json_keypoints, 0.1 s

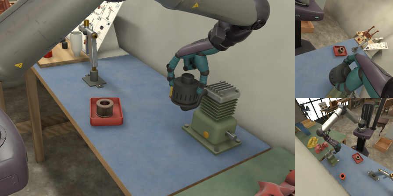R 556 -94 172, -1 0 -100, -30 95 0, 60, tips 16 9 124, 24 83 125, 7 85 126, -10 43 56, -22 42 50. Camera 11 -554 507, 59 65 -48, 77 -63 8
{"arm": {"points": [556.6, -94.1, 292.3, 568.0, -132.3, 172.2, 543.9, -56.2, 172.3], "thumb": [15.6, 8.9, 124.5], "index": [24.0, 83.0, 125.3], "middle": [6.8, 84.6, 125.6], "ring": [-9.8, 43.5, 55.6], "little": [-21.6, 41.5, 50.5]}}

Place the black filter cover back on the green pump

{"arm": {"points": [556.0, -94.7, 291.5, 547.6, -125.2, 171.3, 564.8, -62.8, 171.7], "thumb": [16.5, 36.9, 120.0], "index": [22.5, 70.3, 124.2], "middle": [6.3, 72.1, 123.1], "ring": [-10.0, 42.9, 55.8], "little": [-21.2, 41.5, 50.5]}}
